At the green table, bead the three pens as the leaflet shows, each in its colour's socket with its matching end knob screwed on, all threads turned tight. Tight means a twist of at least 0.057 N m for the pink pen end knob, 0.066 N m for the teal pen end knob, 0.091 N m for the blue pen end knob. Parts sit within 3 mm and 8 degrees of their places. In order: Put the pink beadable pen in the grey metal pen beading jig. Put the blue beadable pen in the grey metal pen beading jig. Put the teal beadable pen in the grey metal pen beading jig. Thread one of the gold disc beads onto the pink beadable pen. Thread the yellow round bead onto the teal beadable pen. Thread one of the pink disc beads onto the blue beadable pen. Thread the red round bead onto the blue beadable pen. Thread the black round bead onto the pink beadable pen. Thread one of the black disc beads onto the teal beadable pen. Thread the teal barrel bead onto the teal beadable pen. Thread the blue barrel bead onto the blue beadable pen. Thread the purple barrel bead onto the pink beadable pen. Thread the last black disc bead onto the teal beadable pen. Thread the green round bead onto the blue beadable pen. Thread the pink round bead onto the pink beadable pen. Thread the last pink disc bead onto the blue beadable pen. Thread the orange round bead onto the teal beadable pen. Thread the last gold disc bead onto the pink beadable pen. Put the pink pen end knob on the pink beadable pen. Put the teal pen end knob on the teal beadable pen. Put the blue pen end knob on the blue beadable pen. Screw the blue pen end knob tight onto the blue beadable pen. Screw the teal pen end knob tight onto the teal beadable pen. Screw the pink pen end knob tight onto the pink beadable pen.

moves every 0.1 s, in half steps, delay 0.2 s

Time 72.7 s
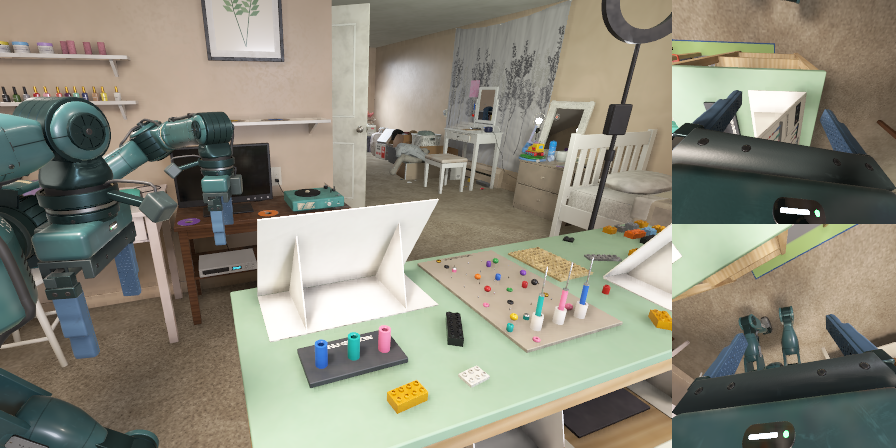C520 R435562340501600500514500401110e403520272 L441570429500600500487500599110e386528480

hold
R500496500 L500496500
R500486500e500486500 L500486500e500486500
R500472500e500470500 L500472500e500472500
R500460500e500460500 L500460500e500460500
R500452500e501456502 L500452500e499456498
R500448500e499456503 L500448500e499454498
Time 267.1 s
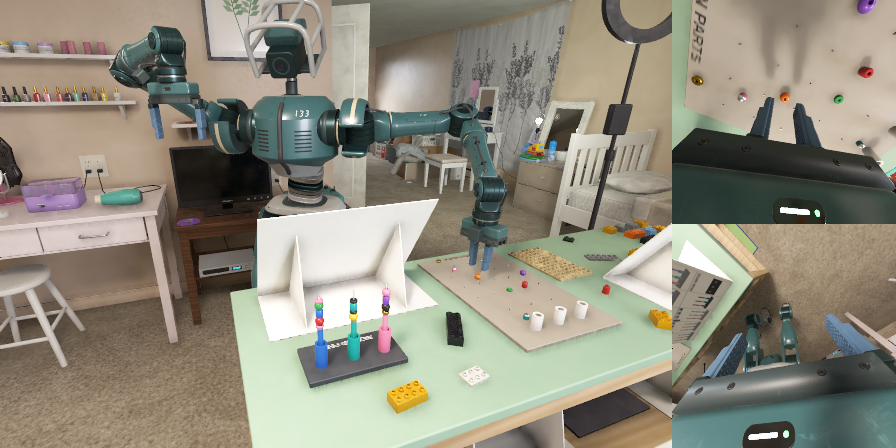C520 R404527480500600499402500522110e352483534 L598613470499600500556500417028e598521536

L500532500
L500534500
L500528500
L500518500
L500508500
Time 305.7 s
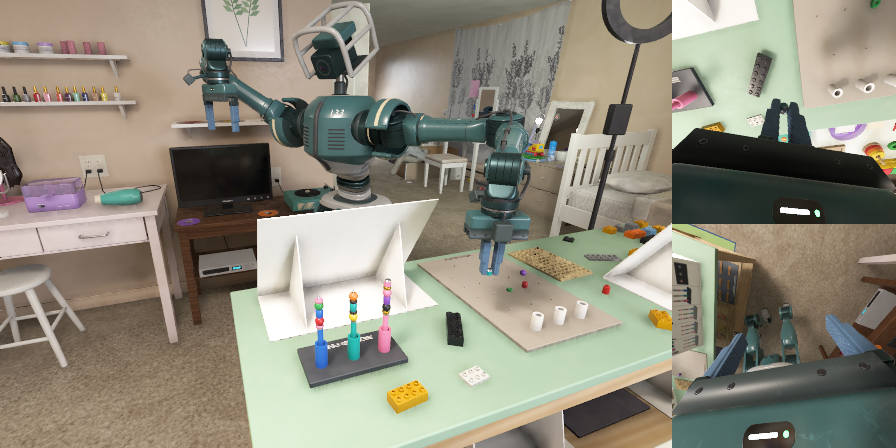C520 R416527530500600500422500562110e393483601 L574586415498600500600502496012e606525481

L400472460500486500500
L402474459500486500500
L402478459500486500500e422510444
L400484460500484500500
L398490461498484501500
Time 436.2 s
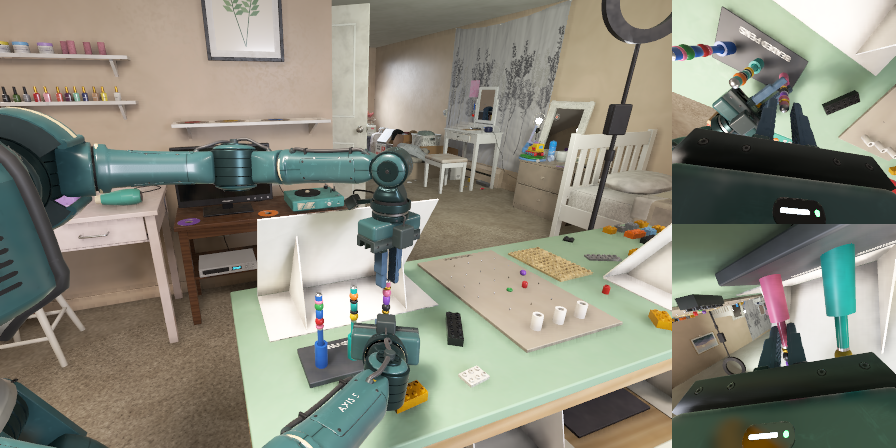C520 R525605401514522597401501514009e475571289 L525583397501600499569500573020e453533420

L500500500498388501500
L501500502500386500500
L500500500500388500500
L499500498500388500500
L500500500498388501500e500500500
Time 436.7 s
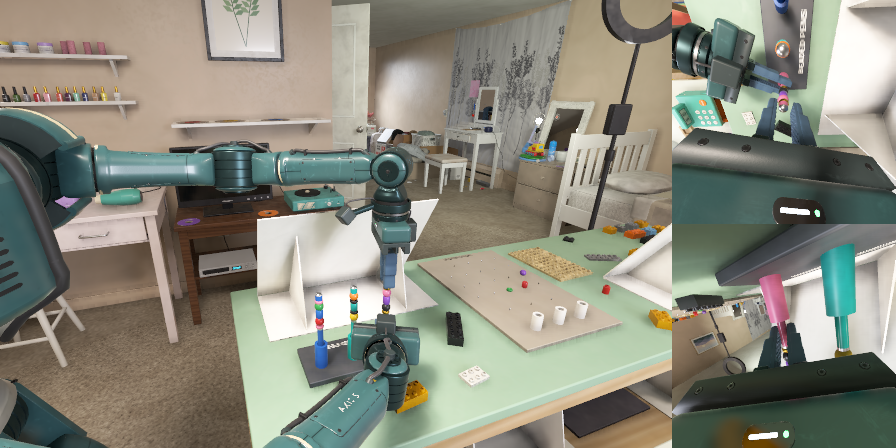C520 R525605401514522596401501514009e476572289 L525583397501600499472501596020e453534420

L500500500500386500500
L501500502500386500500
L499502498500388500500
L500500500500388500500e498500501
L500500500500388500500
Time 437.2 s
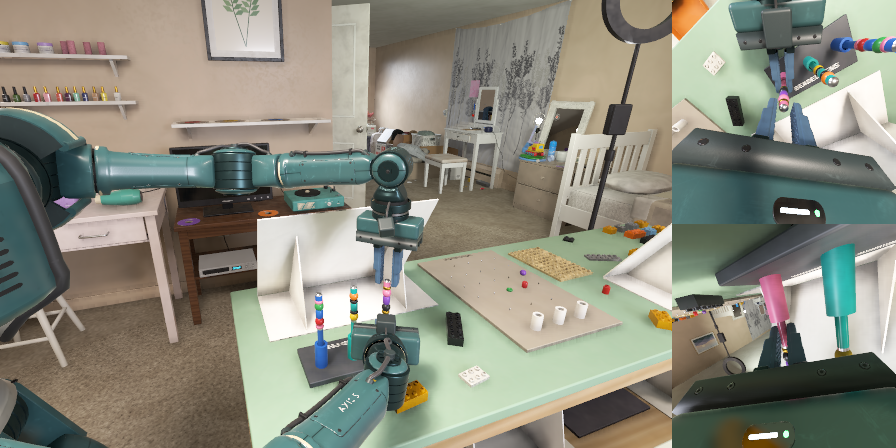C520 R525605402514522597401501514009e476572289 L525583397501600499401501514020e453536420

L501500502500388500500
L500500500500396500500
L498500501500410500500
L500500500500446500500
L500500500500480500500
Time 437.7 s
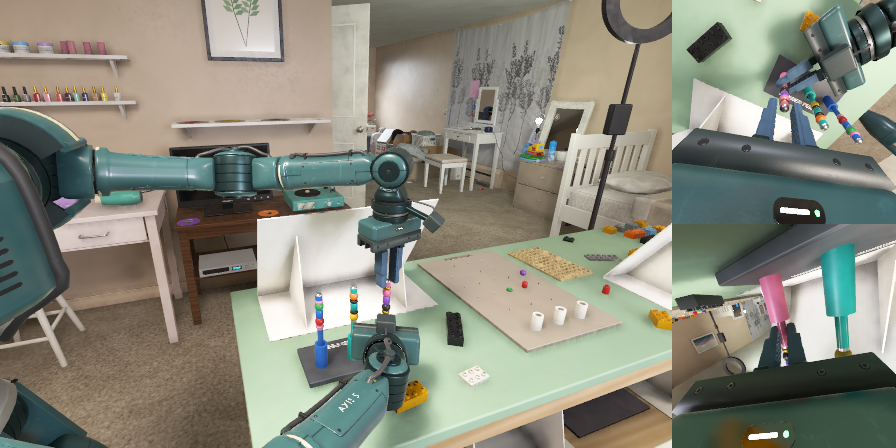C520 R525605402514522597401501514009e475572289 L525583397500600499427500432020e453537419

hold
hold
L500500500500502500480
hold
hold
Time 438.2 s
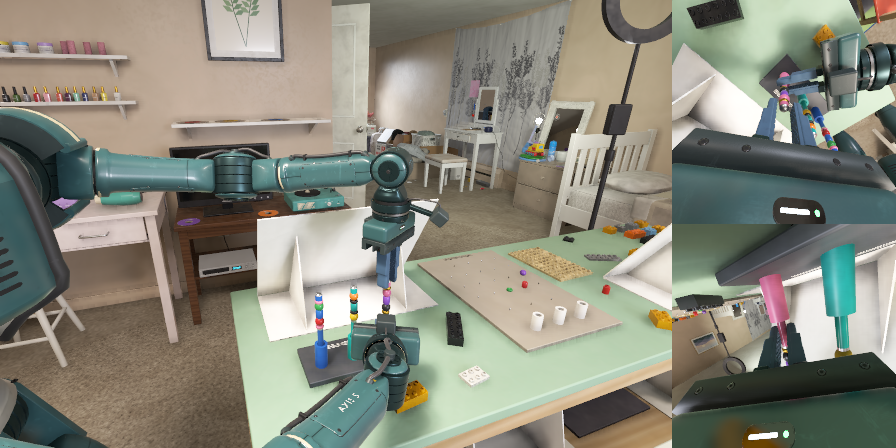C520 R525605401514522597401501514009e475572289 L525583397500600499439499421019e453537419

hold
L500500500500506500500
L500500500500536500500
L500500500500572500500e498488505
L500500500500596500500
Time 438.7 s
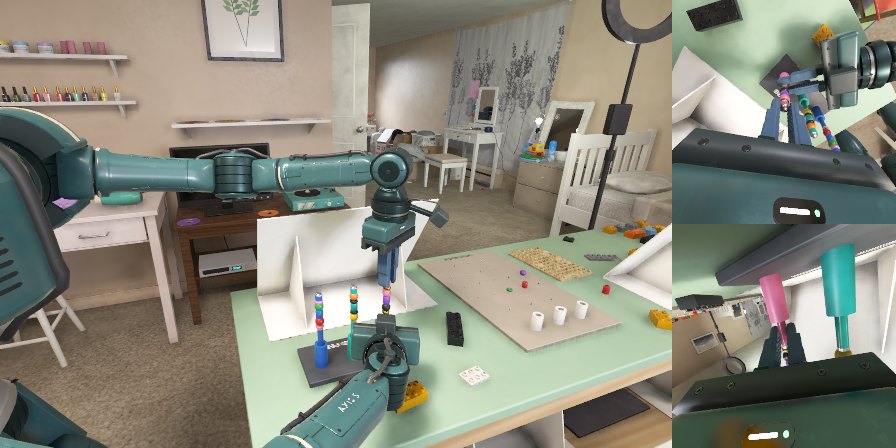C520 R525605401514522597401501514009e475572289 L525583397500600499430500428012e453537419

L500500500500606500500
L500500500500612500500
L500500500500612500500
L500500500500612500500
L500500500500612500500
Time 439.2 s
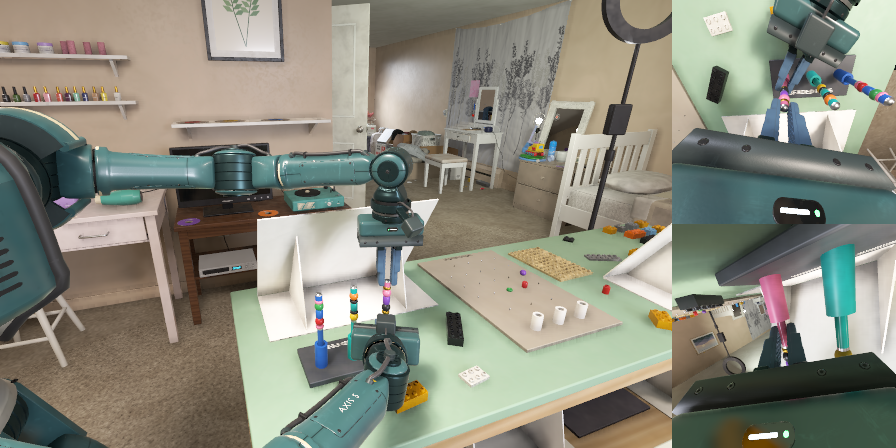C520 R525605401514522597401501514009e475572289 L525583397501600499401501517012e453536420

L500500500501614502500e500488500
L500500500501614502500
L498500501500612500500
L498500501502612499500
L498500501502612499500
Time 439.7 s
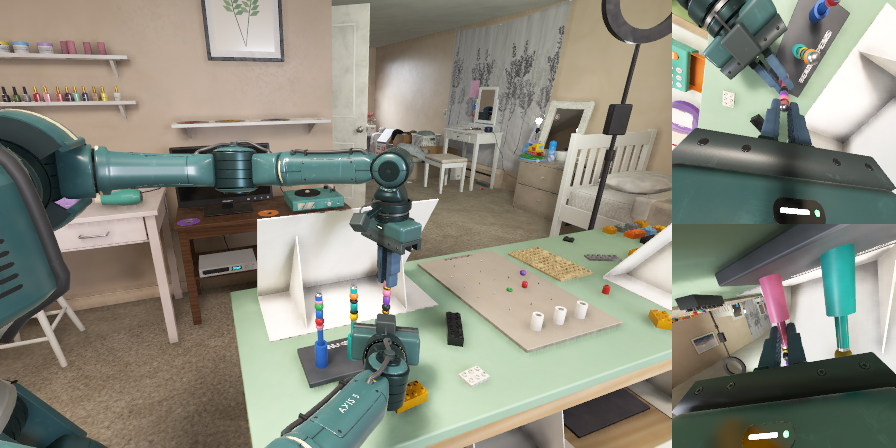C520 R525605401514522597401501514009e476572289 L525583397501600498465502594012e453534420

L500500500503612501500e503490497
L501500502501612502500
L501500502500614500500
L498500501500614500500
L498500501502612499500
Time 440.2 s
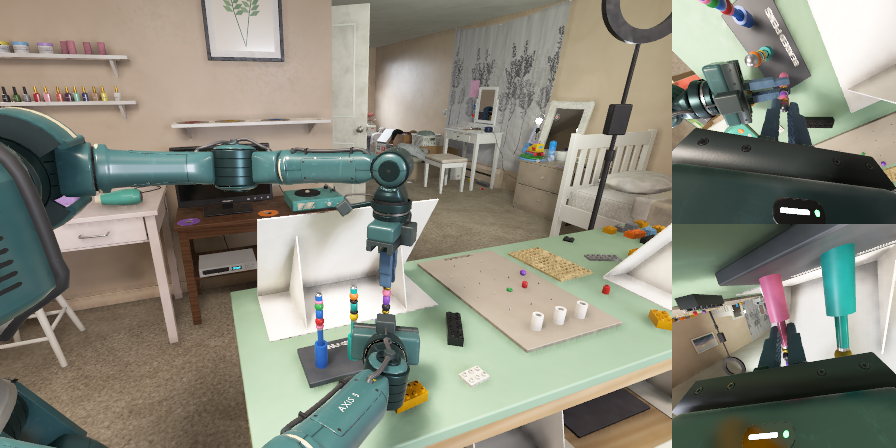C520 R525605402514522596401501514009e476571289 L525583397500600498571501570012e453533420

L500500500502612499500e499490503
L501500502500612500500
L501500502500612500500
L500500500500612500500
L498500501502614499500
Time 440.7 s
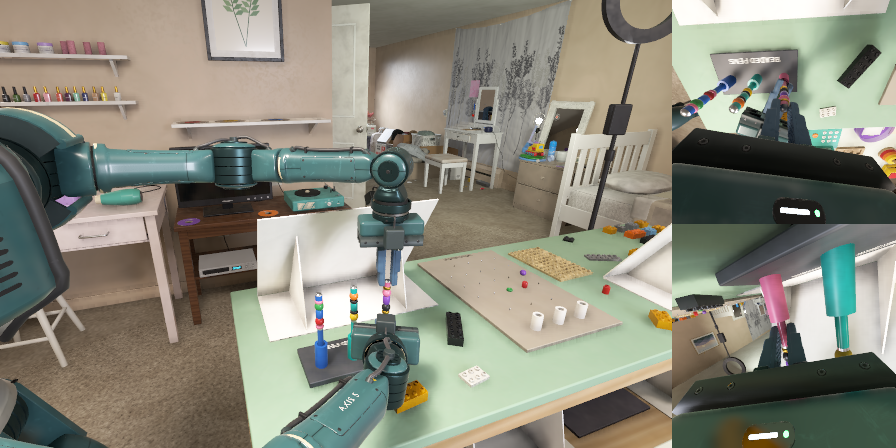C520 R525605402514522596401501514009e476571289 L525583397500600498597499475012e453532420

L500500500502614499500
L501500502500612500500e500494500
L501500502500610500500
L498500501500604500500
L500500500502590499510
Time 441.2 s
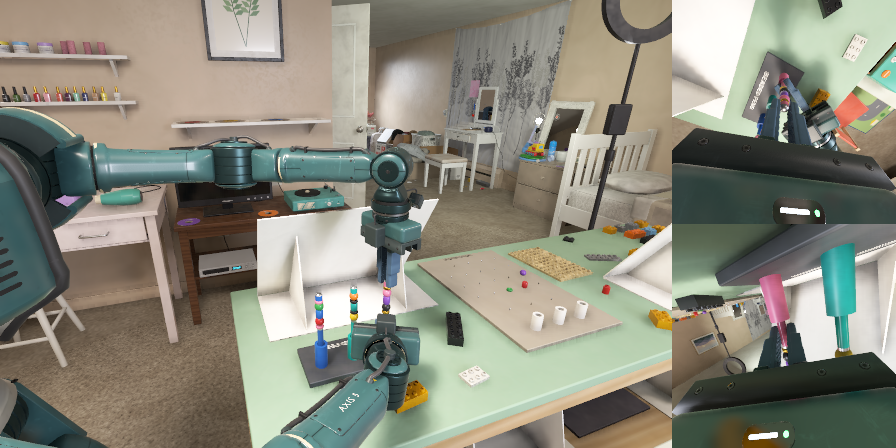C520 R525605402514522596401501514009e476571289 L525583397501600498537498407012e453532421

L500500500502554499508
L500500500500520500500
hold
L500500500500492500500
L500500500500462500500e504496498
